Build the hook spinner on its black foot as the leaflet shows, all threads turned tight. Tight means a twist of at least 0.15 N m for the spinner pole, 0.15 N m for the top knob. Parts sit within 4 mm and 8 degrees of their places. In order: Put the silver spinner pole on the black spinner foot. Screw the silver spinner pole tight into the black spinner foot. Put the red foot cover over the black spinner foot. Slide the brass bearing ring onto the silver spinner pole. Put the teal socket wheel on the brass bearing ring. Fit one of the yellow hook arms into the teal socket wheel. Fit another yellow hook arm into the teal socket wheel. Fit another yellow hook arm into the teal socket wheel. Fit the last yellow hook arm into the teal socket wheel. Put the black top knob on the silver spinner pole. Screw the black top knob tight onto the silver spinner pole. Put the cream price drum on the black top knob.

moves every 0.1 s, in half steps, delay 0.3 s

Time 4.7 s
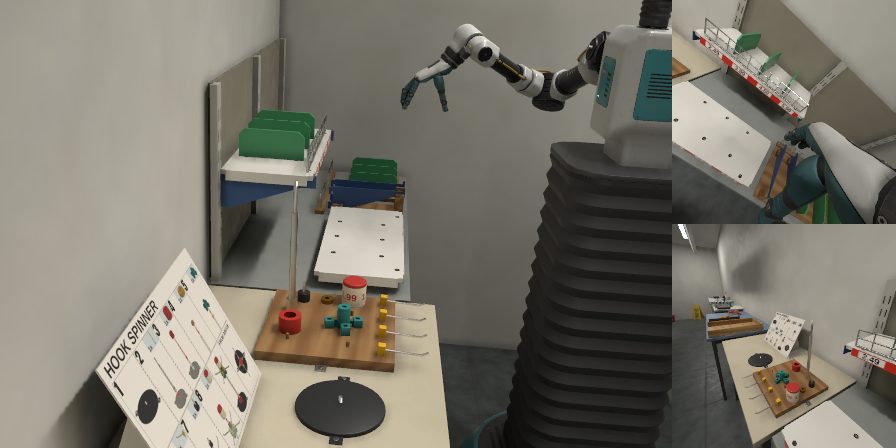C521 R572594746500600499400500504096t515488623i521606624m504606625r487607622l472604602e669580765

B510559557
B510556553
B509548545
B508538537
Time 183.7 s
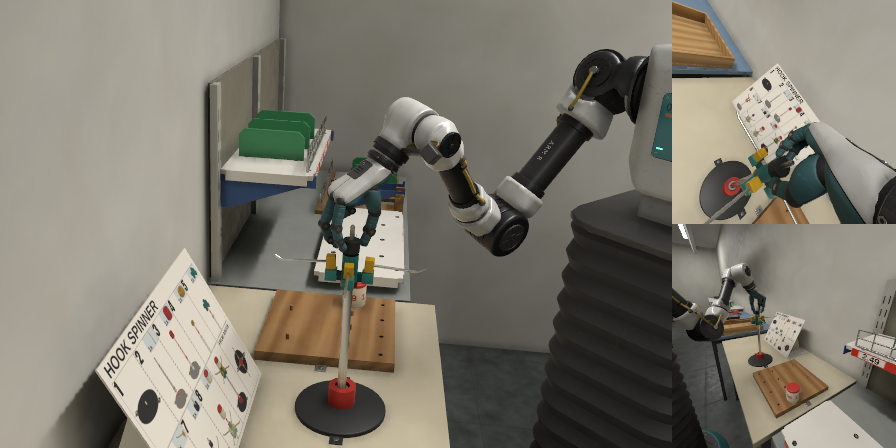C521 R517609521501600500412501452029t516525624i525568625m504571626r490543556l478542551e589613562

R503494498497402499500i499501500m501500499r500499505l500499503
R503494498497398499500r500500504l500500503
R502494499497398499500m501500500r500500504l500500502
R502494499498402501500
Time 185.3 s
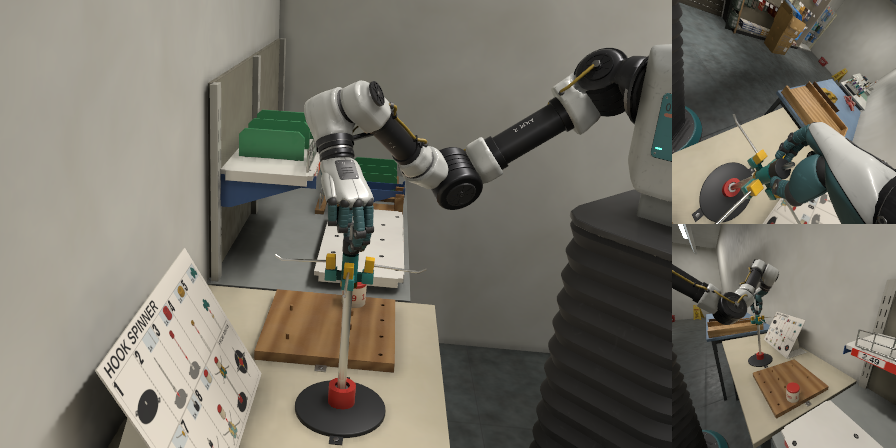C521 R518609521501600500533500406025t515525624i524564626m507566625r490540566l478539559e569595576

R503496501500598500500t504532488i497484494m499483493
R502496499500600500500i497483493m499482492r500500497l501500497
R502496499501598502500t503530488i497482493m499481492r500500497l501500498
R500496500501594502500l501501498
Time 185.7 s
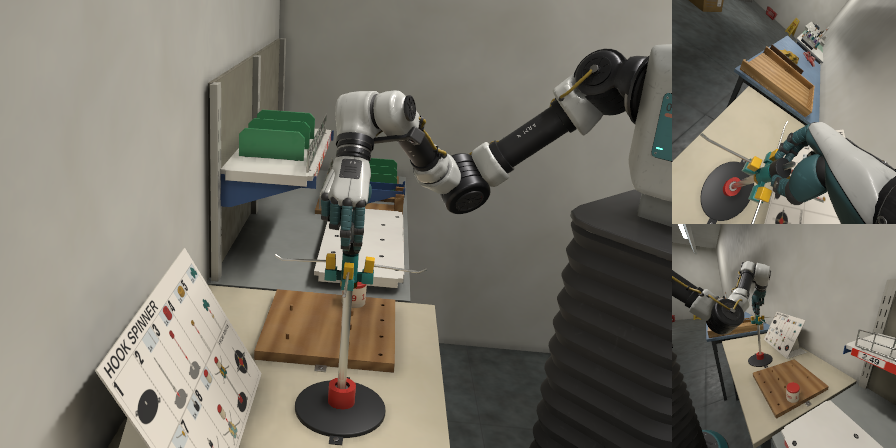C521 R518609521501600500475500403021t515529624i524563625m506567626r490540564l479539558e574600584

R501496502501592502500r500500497l500500498
R501496502503590501500t502528488i497484494m501483493l500500498
R502496503502594499500t500521493i497488496m501487495r500501497l500500498
R502496503502596499500t501524491i497486495m501485494l500501498
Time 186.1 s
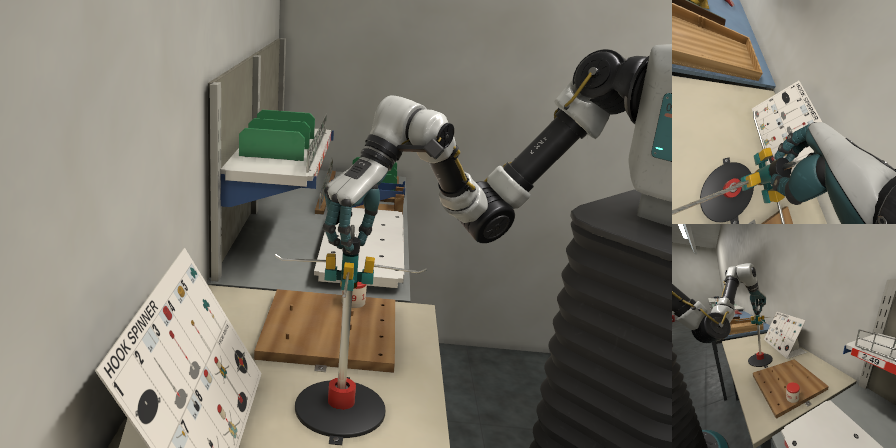C521 R518609520500600499418500442019t516529624i525562625m505565625r490540561l479540555e585611573

R502496503503600501500t501528489i496485494m500483493r500501498
R504496502504602499500t502531487i496483493m499482492r499501498l500501499
R505496504504598499500i496483494l500501499
R505494504503564501500r499501499
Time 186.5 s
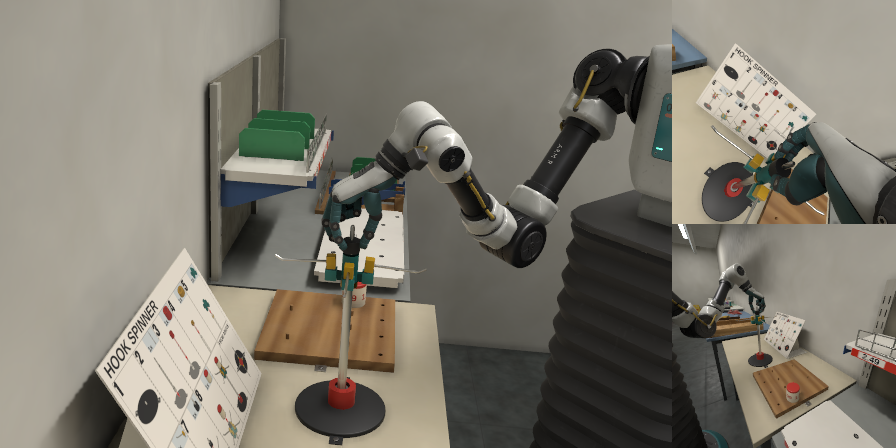C521 R517609520500600498400501509020t516529624i525562625m507566625r490541558l479540552e594614549

R505494504502524499500r500502499l500501499
hold
hold
R504496499500500500500
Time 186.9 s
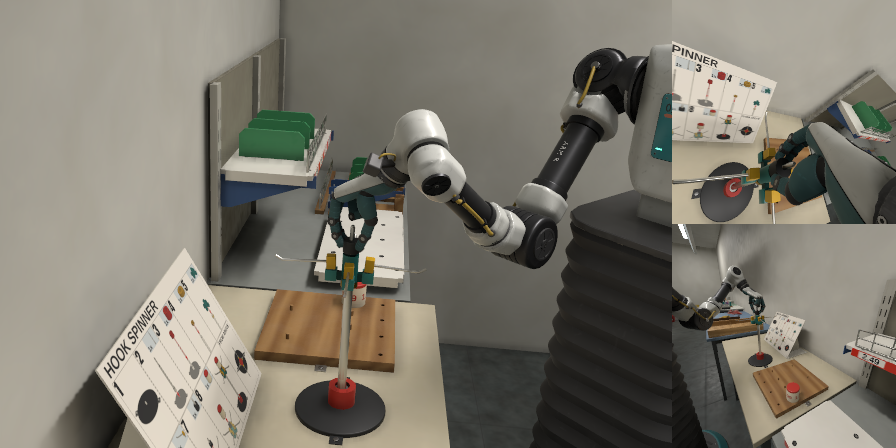C521 R517609520499600500421500561020t516529624i523562625m506566625r490542556l478541551e595608535

Rt500530487
hold
hold
R505496504502494499500t499527490i498484494m500484493
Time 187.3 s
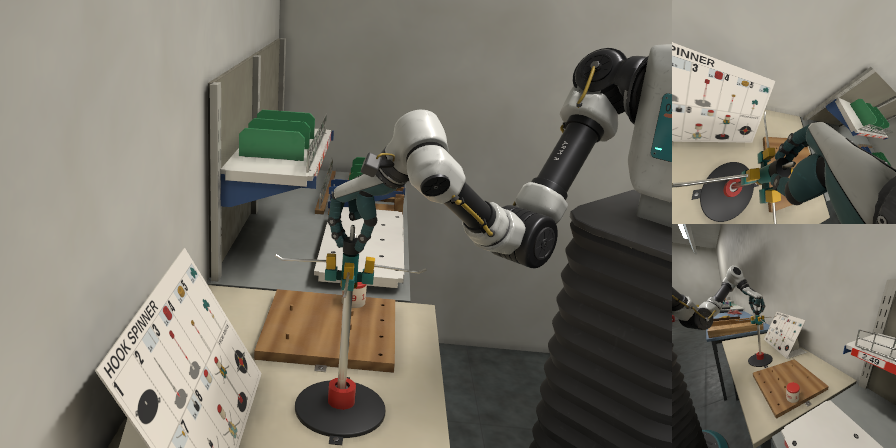C521 R517609520499600500421500562019t516529624i523562626m506566625r490543556l478542551e594608534

R506496505502484499500t500513497i499493498m500492498
R506496505501450497500t500499500i500501500m500501500
R505496504499414498500t500498500i499503500m500503500
R505496504500398500500t499496500i499504500m500504500
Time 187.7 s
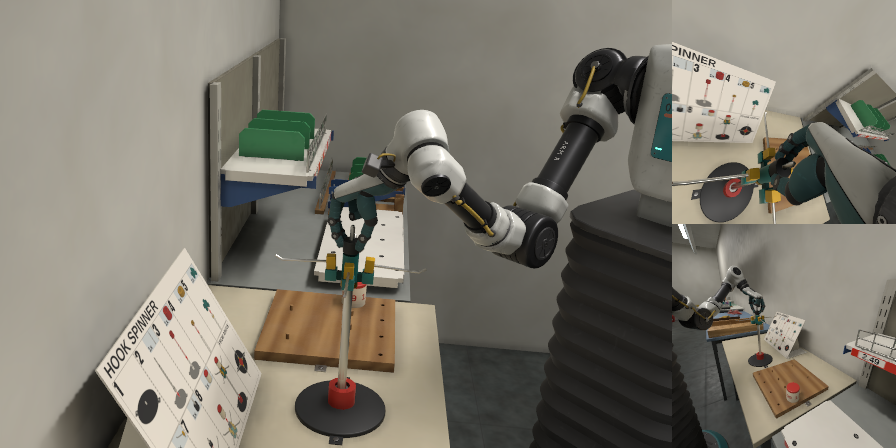C521 R517609520499600500420499560020t516529624i524562626m506566625r490543556l478542551e595608534

R502496503500396500500t498495500i499505500m500505500r500499502l500499501
R501498502500396500500t499496500i500504499m500502500r500498506l501498505
R502498499500400500500t499499500r500499504l500498504
R503496498498404501500i501500499r500497504l501499506
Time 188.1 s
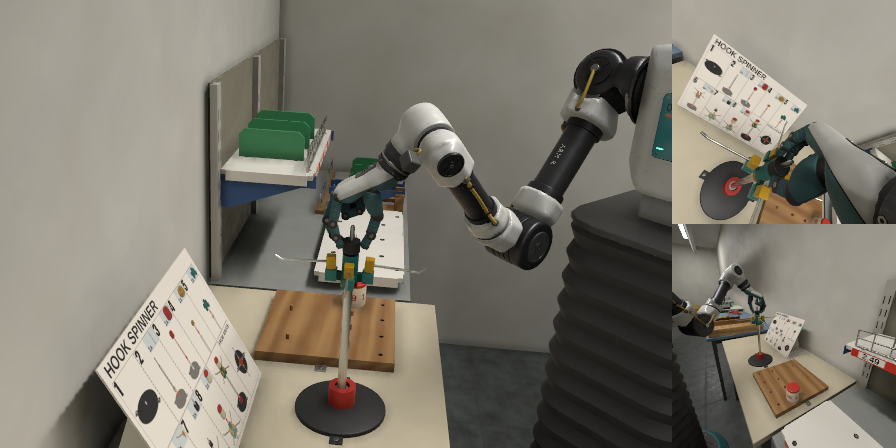C521 R518609521500600500400500505028t516526624i523568626m506569626r490543556l478542551e595613544

R503494498498406501500i500499500r500498504
R504496499500404500500l501499504
R504496499500400500500l500500502
R503494501497400499500r500500502
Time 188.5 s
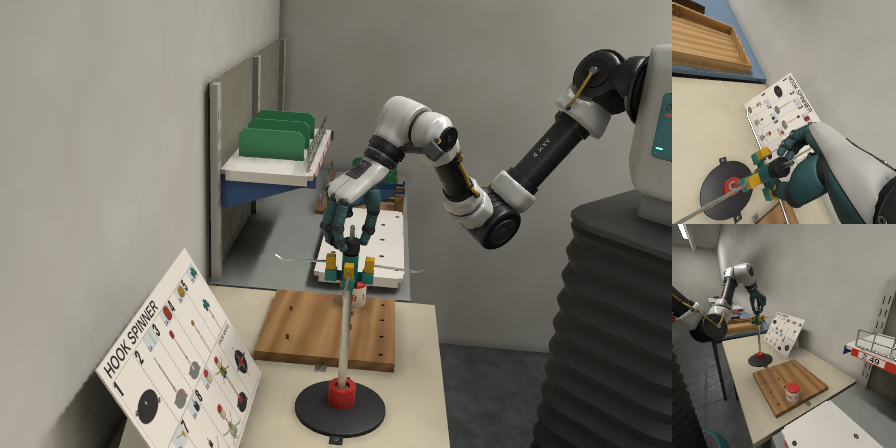C521 R518609521500600500421501439032t515524624i524571625m506571626r490540561l478540556e587612568

R503494501497398499500l500500501
R501494502498398501500r500501501
R502494499498402501500r500501501
R503494498497436499500
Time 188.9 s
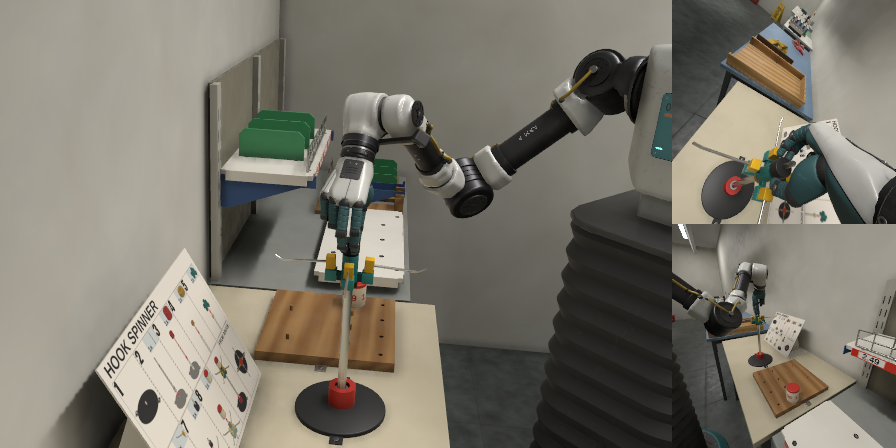C521 R518609521501600501481501402031t515524624i523570625m506571626r490539565l478539559e576602584

R504496499497474499500
R504496502
hold
hold
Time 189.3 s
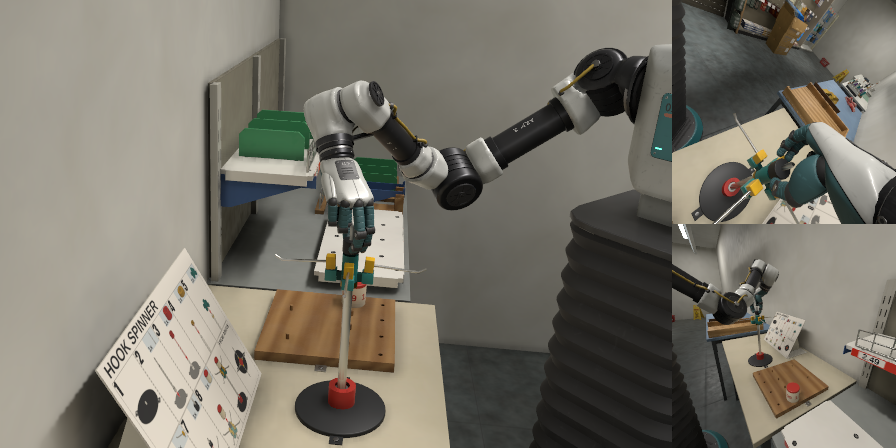C521 R518609520500600500537500407031t515524624i523570625m506571626r490540566l479539560e569595575

hold
R501498497502502499500t500504500i500496500m501494499
R501498497503506501500
R501498497501512502500t500504500i500496500m500495500
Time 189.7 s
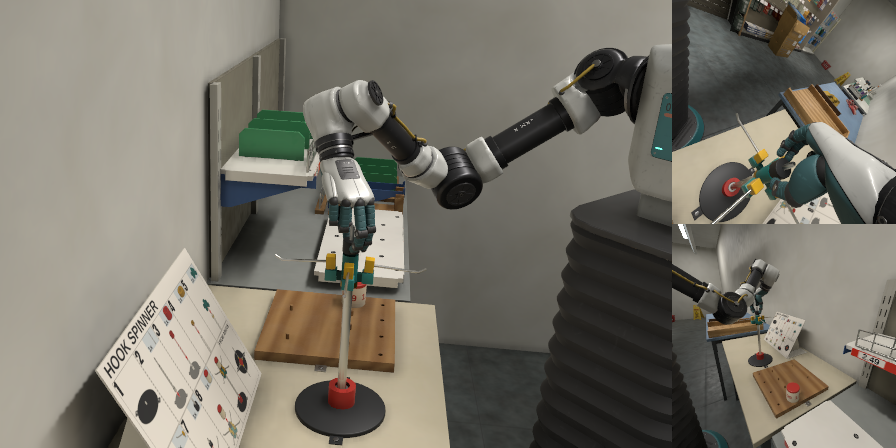C521 R518609521500600500538500408031t515524624i523570625m506571626r490540566l479539560e568595575

R503496498500520500500t500499500i500496500m499500500
R504496499500550500500i500496500m500501500
R503498501500582500500t501512497i500496499m500494498r500500499l500500499
R503498501500596500500t502525492i499491497m500488496r500500497l501500497
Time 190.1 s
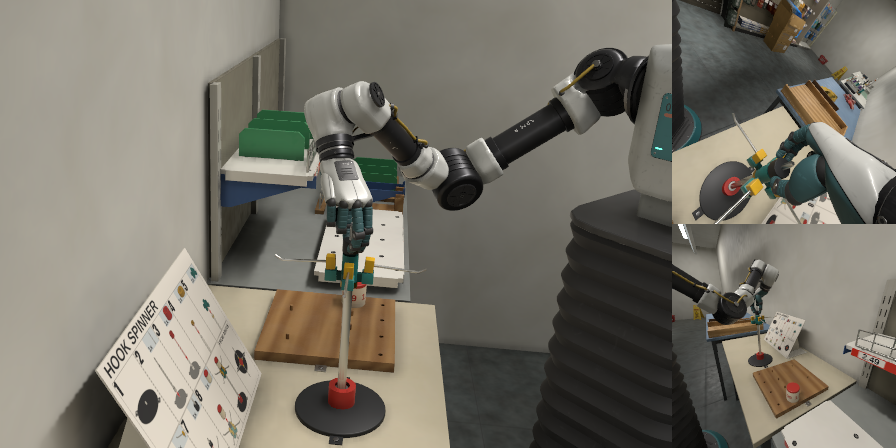C521 R517609520500600501532501405025t515526624i523566625m506566625r490540566l479539560e569595575

R504496499500598500500t504532488i498485495m499485494
R503496498501600502500t504531488i497484494m499485493r500500497
R502496496501598502500t505531488i497483494m499484493r500500497l501500497
R502496496500594500500
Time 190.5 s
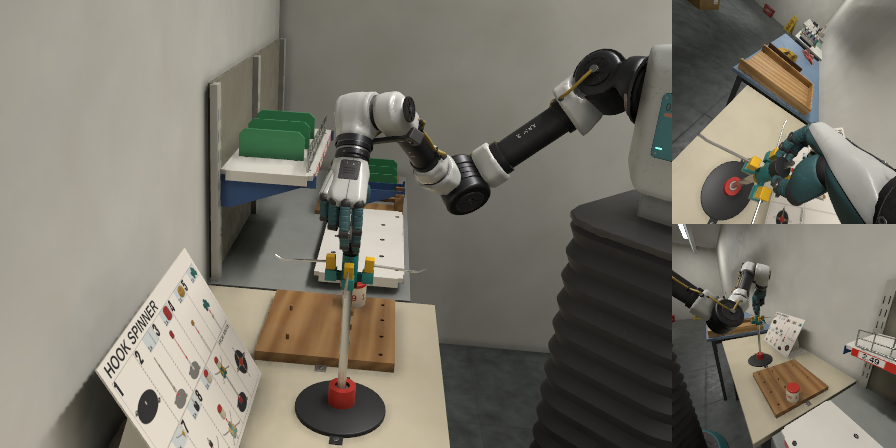C521 R517609521501600501474501404021t514529624i524565625m506565625r490540564l479539558e575601584

R502496499500590500500r500500497
R502496499503592501500r500500497l500500498
R502496499503592501500
R503496498502596499500
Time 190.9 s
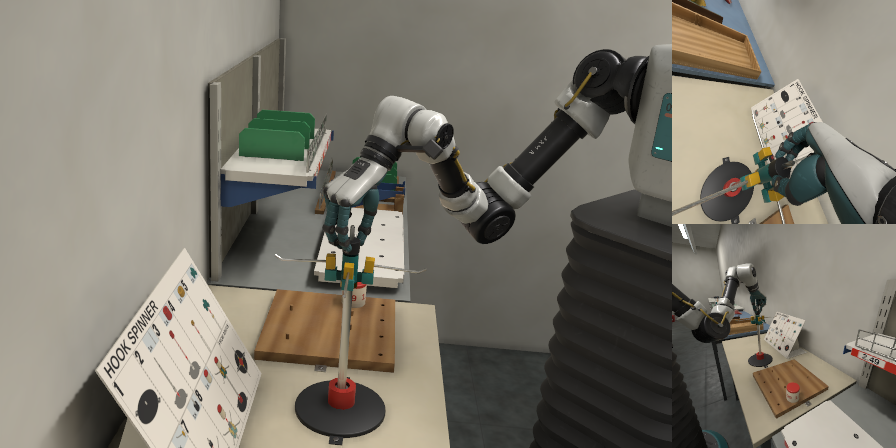C521 R517609521501600499417500444020t514529624i524564625m505564625r490540561l479539555e585611572

R502496499502600499500t505532487r499501498l500501498
R502496499502602499500
R503496498502594499500
R503496498503560501500
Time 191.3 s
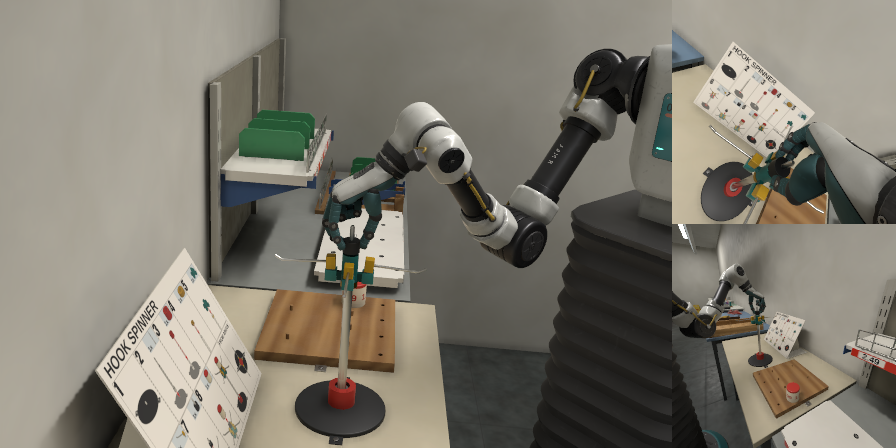C521 R517609521501600499401501511020t514529624i524564625m505564625r491540558l479539553e594614548

R502496499503522501500i497483494r500502499l500501499
hold
Rt504529489i498485495m500487495
Rt503519494i499490497m500492497l500501500
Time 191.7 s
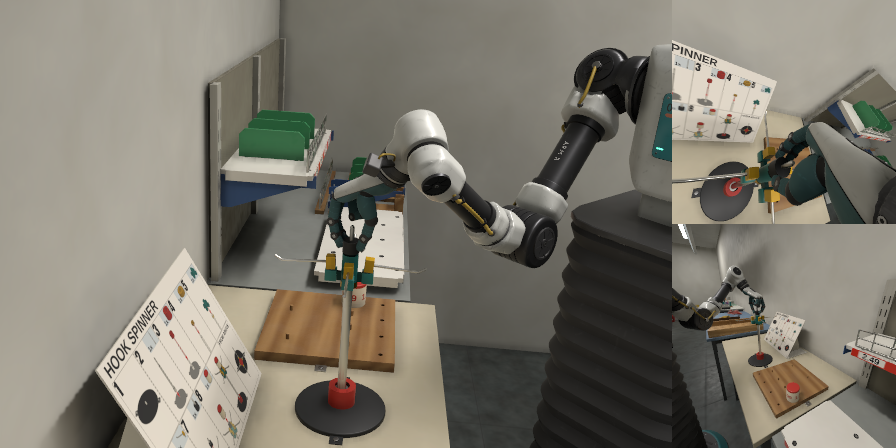C521 R517609520500600500421500561020t514529624i524564625m505564625r490541557l479540552e594608535

R503496501500496500500t501507499i499496499m500497499l500500501
R503496501500486500500t500499500i499501500m500501500r500499500
R504496499500452500500t500497500i500503500m500503500l500499500
R504496499500416500500t499497500i500504500m500504500
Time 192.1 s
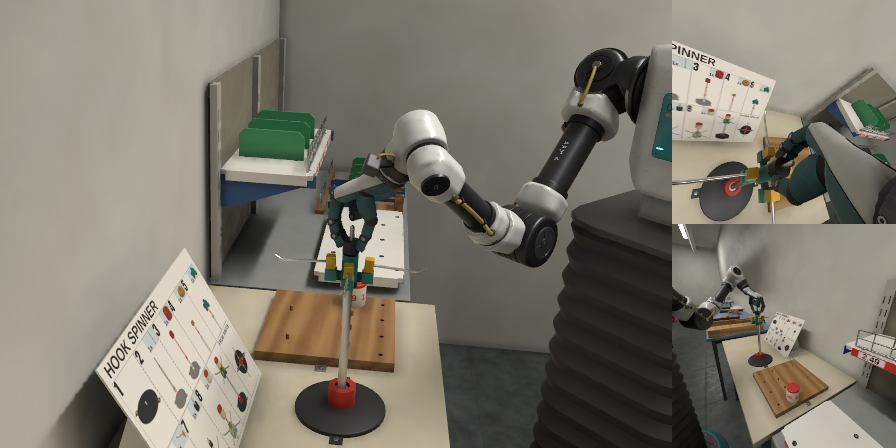C521 R517609520500600500421500561021t515528624i524564625m505564625r490542556l478542551e594608535

R503496501500400500500
R504496499500396500500t500498500m500502500
R504496499500400500500r500500503l501499502
R503496498498404501500r500499504l501498503
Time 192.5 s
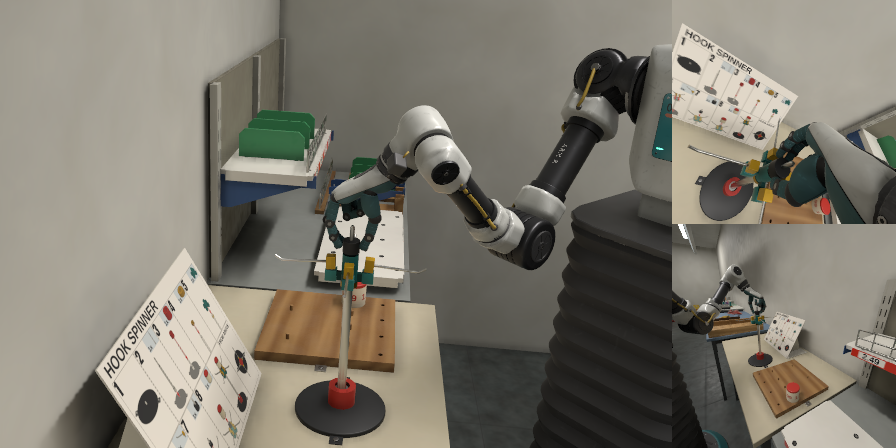C521 R517609521501600500402501522028t515525624i524568625m505567625r490541556l478541551e595611540

R503496498497408499500m501501500r500501505l501499505
R504498499499408498500i500501500r500499505
R504498499499404498500r500499504
R504496499499402498500r500498503l500500502
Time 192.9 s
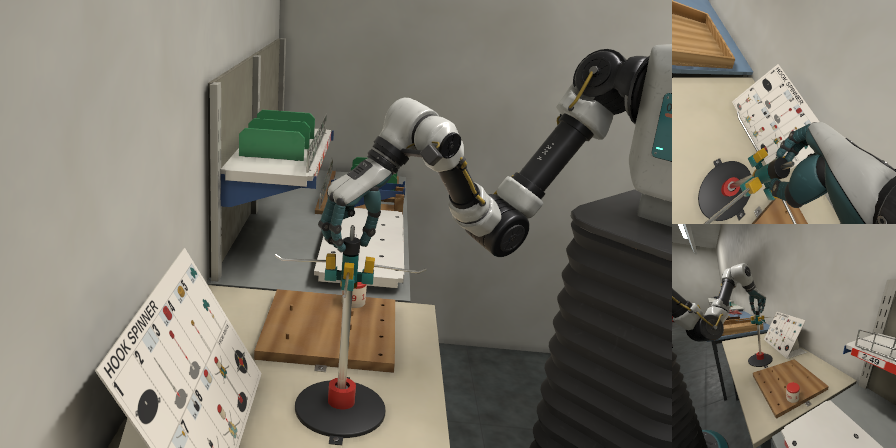C521 R517609520500600501413500451030t515523624i523569625m505569625r490541559l478539553e589614561

R502496499499400498500r500500502
R502496499499400498500r500500502l500500502
R502496499499400498500
R502496499499406498500l501500502
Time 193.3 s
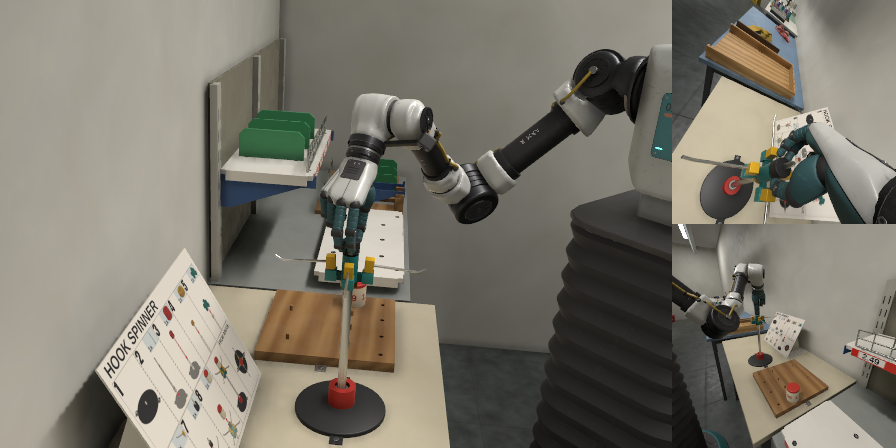C521 R518609521500600502466501406031t515523624i523570625m506570625r490540564l478539557e578605582

R502496499497440499500
hold
hold
hold
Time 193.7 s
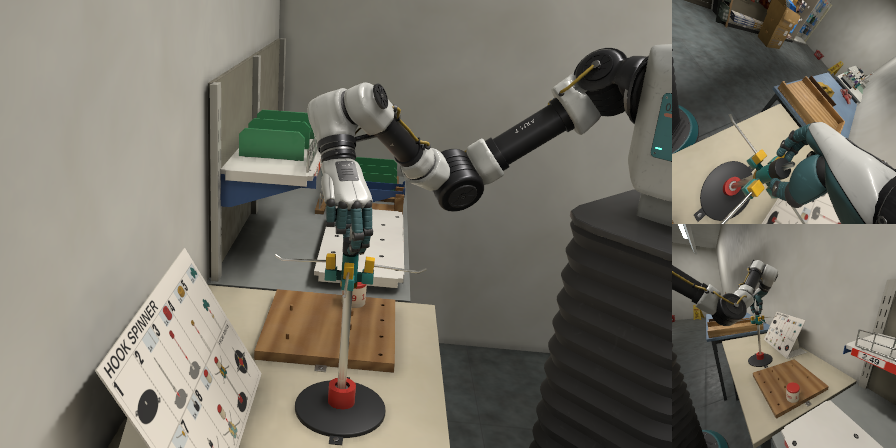C521 R517609520500600501534501406031t515523624i523570625m506570625r490540566l479539559e569596576

hold
R503496498t500505500i500495500m500495500
R503496498500504500500
R503496498500512500500i500495500m500495500
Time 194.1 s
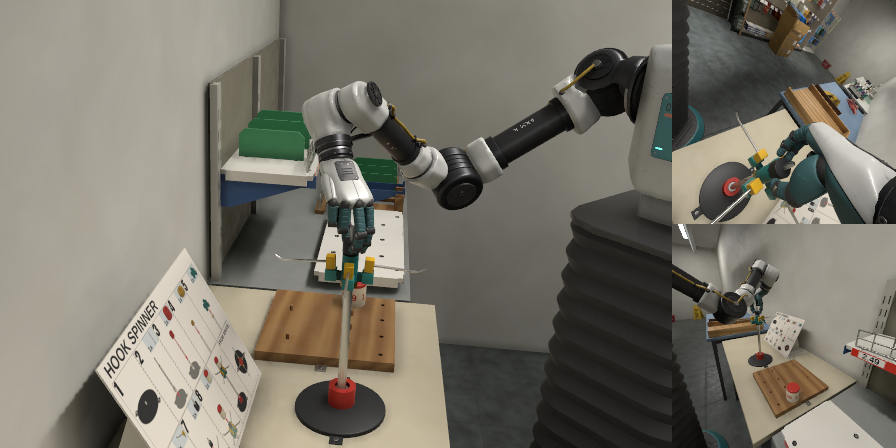C521 R518609521500600500538500407031t515523624i523570625m506570625r490540566l479539560e568595575

R503496501500522500500t500499500i500495500m500499500
R503496501500552500500t500502500i500499500
R503496501501582502500t502514496i499494498m500494497r500501499l500500499
R506498501501596502500t503527491i498489496m499488495r500500497l500500497
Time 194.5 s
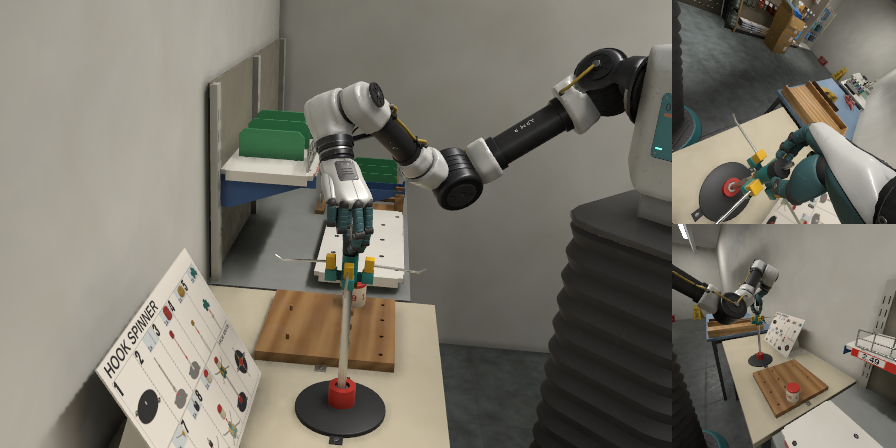C521 R517609520500600500532500405025t515526625i524565626m506566625r490540566l479539560e569595575

R504496499500598500500t505534486i498484494m499484493
R503496498500598500500t505532487i498483494r500500497l501500497
R504496495500596500500m500484493r500500497l501501498
R503496498500594500500i497483494r500500497l501501498
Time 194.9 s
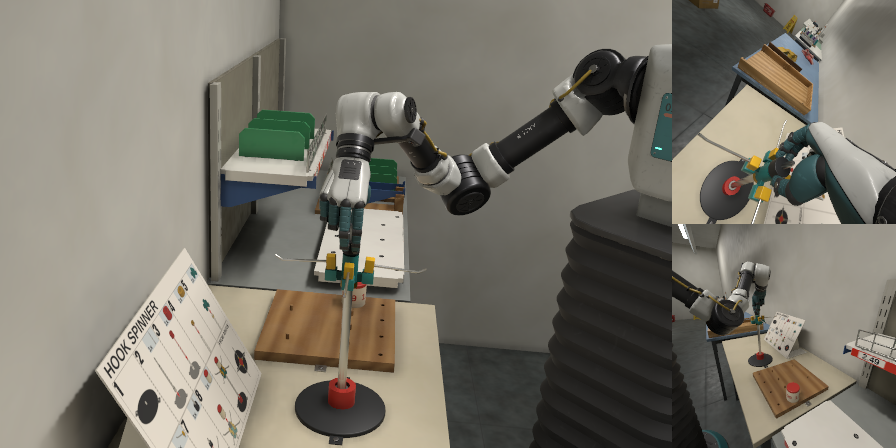C521 R517609521500600501474501404021t513529624i524565625m506565625r490540564l479539558e575601584

R503496498500592500500t506531487r500500497l500500498
R503494498503590501500
R503496498503592501500r500501497l500500498
R503496498502598499500
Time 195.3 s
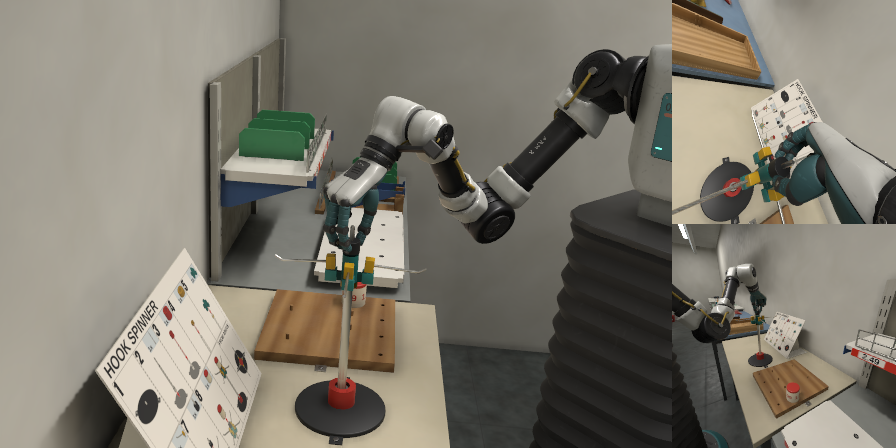C521 R517609521501600499417500444020t513529624i524564625m507564625r490540561l479540555e585611573

R503496498502600499500
R502496496503602498500t506531487r499501499l500501498
R503494498503594498500
R503494498502560499500
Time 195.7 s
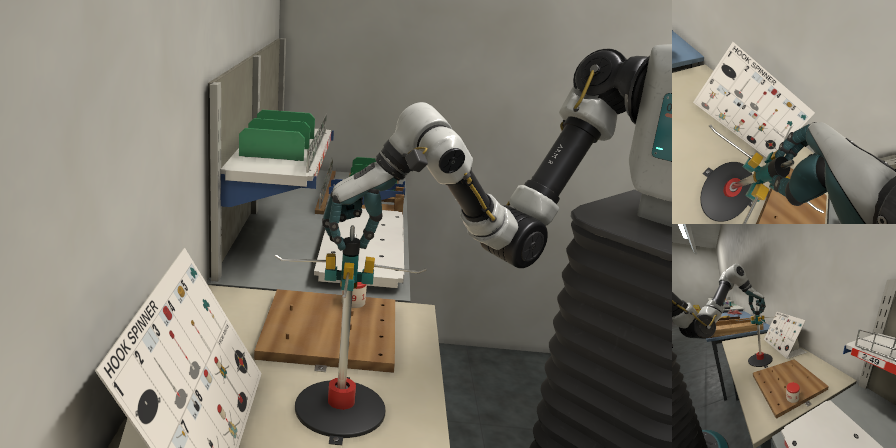C521 R517609521500600498401500511020t514529624i524564625m507564625r491541558l479540553e594614548

R503494498500524500500t506532487r500501499l500501499
hold
hold
hold
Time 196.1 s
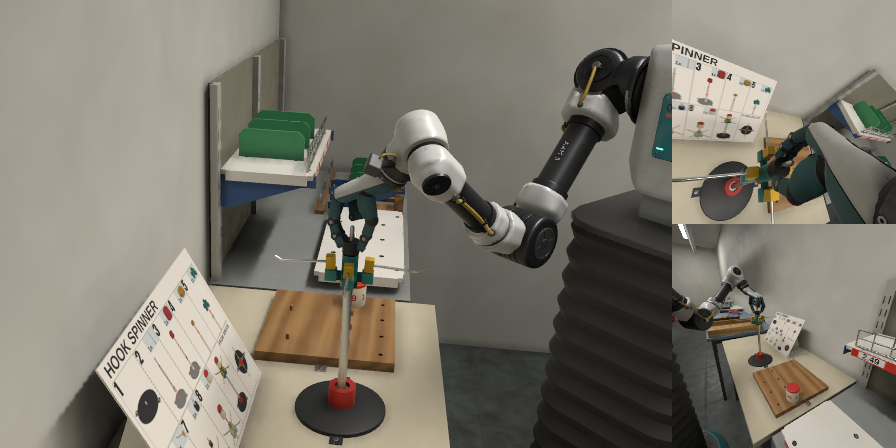C521 R517609521500600499421500561020t514529624i524564625m507564625r490541557l478541551e594608535

hold
hold
R503492498
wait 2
R503492498500496500500t503517495i498491497m499492497
R503492498500486500500t501500500i500499500m500499500
R503492498500452500500t500498500i500502500m500502500
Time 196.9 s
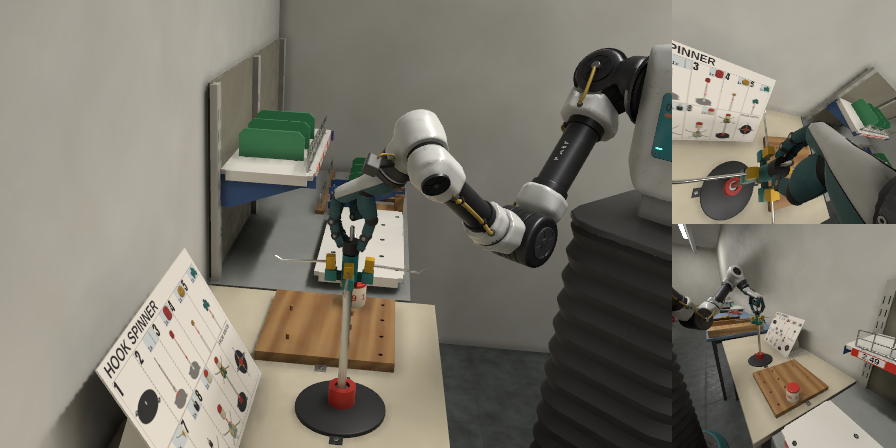C521 R517609521500600499421501561020t514529624i524564625m507564625r490542556l478542551e594608535

R504494499500416500500t500496500i500504500m501504500
R504496499500398500500t500496500i500504500m500504500
R503496501500396500500t500497500
R503496501500400500500i500501500
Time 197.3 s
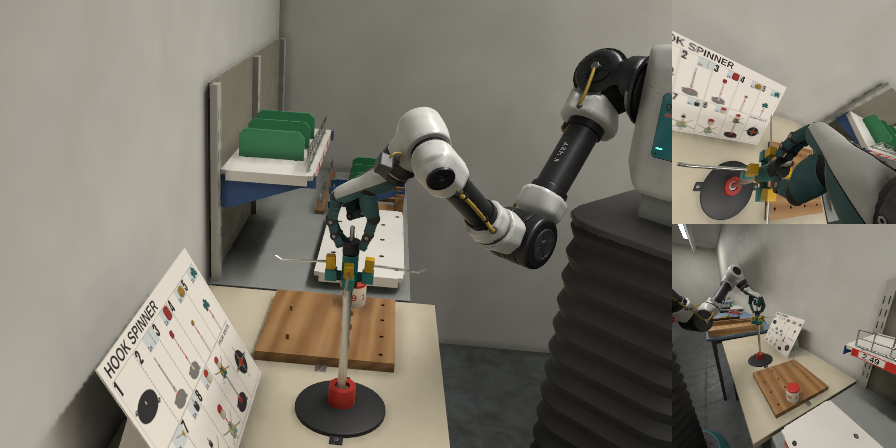C521 R517609520501600500408501540025t515526624i524567626m506567625r490542556l478542551e595609537

R503496501498404501500r500499502l500499501
R504498499497408499500r500498506l501498505
R504498499499410498500r500499506l500498504
R504498499499406498500l500500504
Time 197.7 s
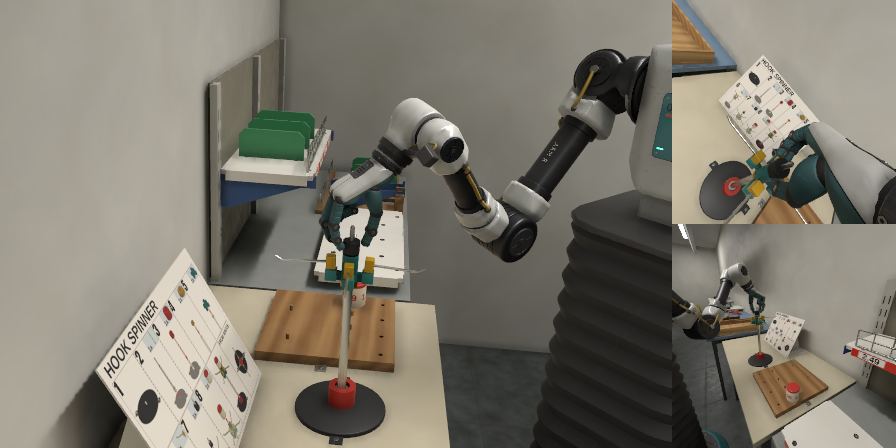C521 R517609520500600501406501466031t515523624i524570626m506570625r490542556l478542551e591614555

R504498499499400498500r500500502l500499504
R503498501499400498500t500501500r500500502l501499504
R501498502499400498500r500500502
R500498500499400498500r500500502
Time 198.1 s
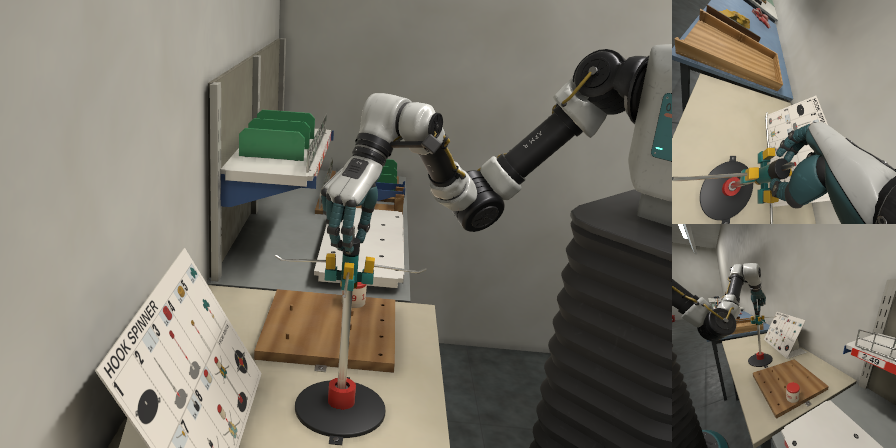C521 R518609520500600501450501413031t515523624i524570626m506570625r490541562l478540556e581607579

R502496499499408498500r500500502l500500501
R503496498498442501500
R503496501498478501500
R504496502500496500500
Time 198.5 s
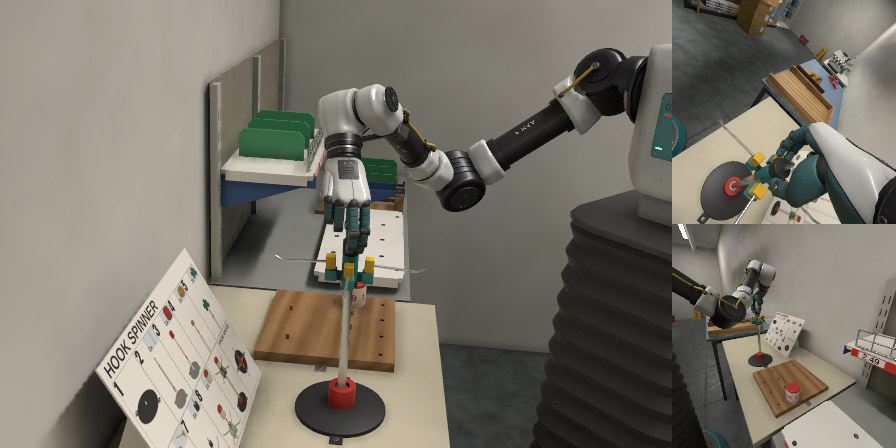C521 R518609521500600501521501402030t515524624i524570626m506570625r490540565l479539559e571598580

Rt501500500
hold
hold
hold
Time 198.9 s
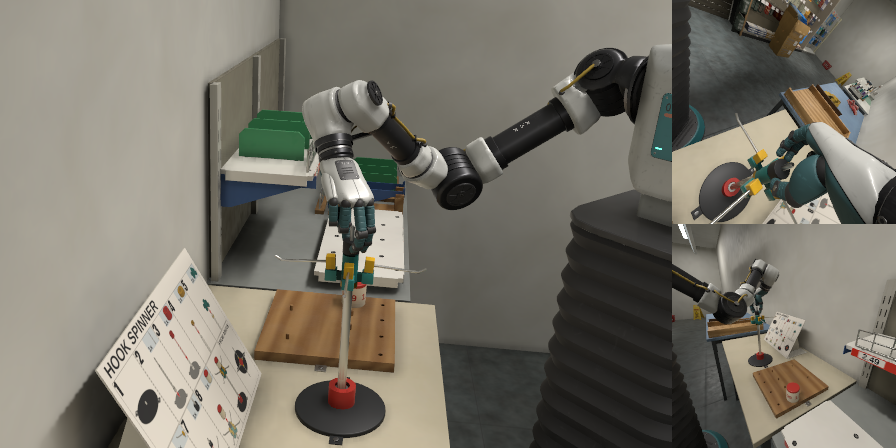C521 R518609521500600500539500408031t515524624i524570626m506570625r490540566l478539560e568595575

hold
R503498501
hold
R503498501
hold
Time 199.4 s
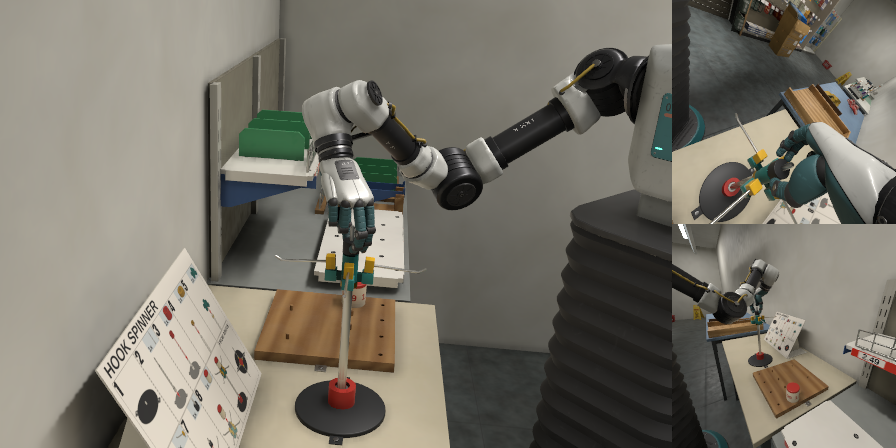C521 R518609520500600500538500408031t515524624i524570626m506570625r490540566l478539560e568595574

hold
R504498499500502500500t500505500i500494500m500495500
R504498499500506500500
R503498501500510500500i500494500m500495500
R504496499500520500500t500499500i500494500m500499500
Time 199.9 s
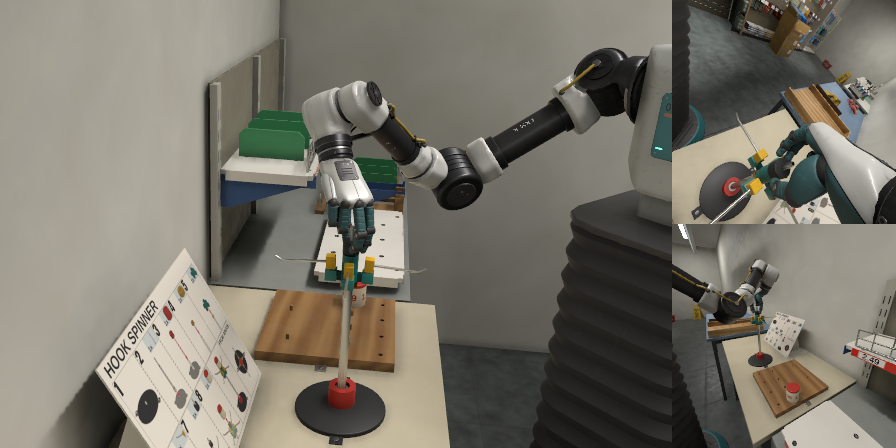C521 R518609521500600500538500408031t515524624i524569626m506570625r490540566l478539560e568595574

R504498499500552500500t500507498i499496498m500496498
R503498501500582500500t502521494i498491497m499490496r500500498l501501498
R503498501500596500500t504531489i497488495m499486494r500500497
R502496499501600502500t503523493i498490497m499489496l501500497
